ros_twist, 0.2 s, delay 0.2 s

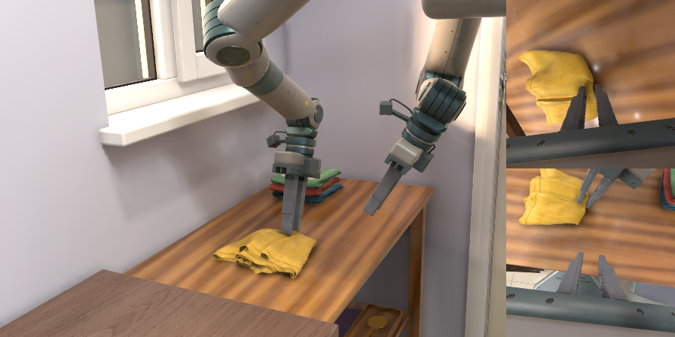R 253 -74 875, 51 0 -86, 0 -100 0, 29. L 432 -41 809, 0 34 -94, -14 -93 -34, 18. Base. Camera -99 1024 1285, 48 -83 -27, -87 -49 -5

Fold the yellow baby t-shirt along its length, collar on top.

right_twist: {linear: {x: 0.008, y: 0.033, z: 0.004}, angular: {x: -0.02, y: 0.04, z: 0.00}}
right_gripper: {position: 0.029}
left_twist: {linear: {x: 0.004, y: -0.003, z: 0.026}, angular: {x: -0.03, y: -0.02, z: 0.00}}
left_gripper: {position: 0.024}
cmd_vel: {linear: {x: 0.000, y: 0.000}, angular: {z: 0.00}}
